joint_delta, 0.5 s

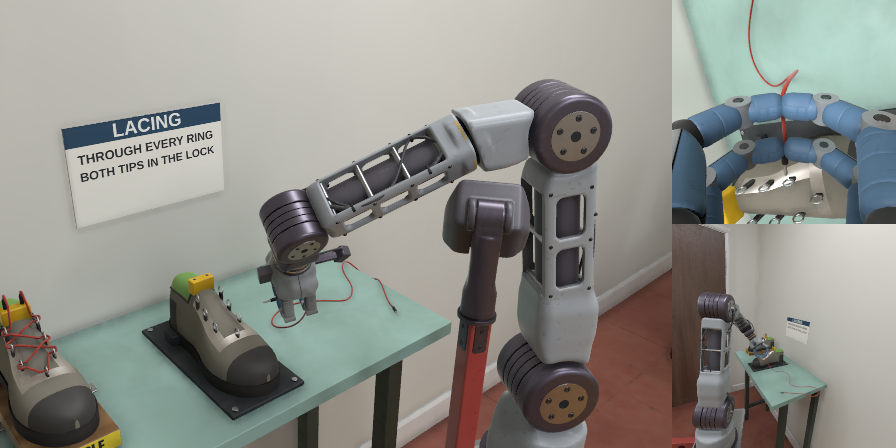R joints -81 2 115 -40 72 -86, 532 368 127, 60 -14 -79, -80 -9 -59, 0, tips 19 -6 132, 18 5 132, -18 7 131, -18 -8 131. Torso joints 174. Base. Camera -398 609 697, 86 -29 -41, -31 -95 2

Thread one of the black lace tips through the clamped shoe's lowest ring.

R479531484486519427500t500508494i500487492m500488493r500512493 B500500500
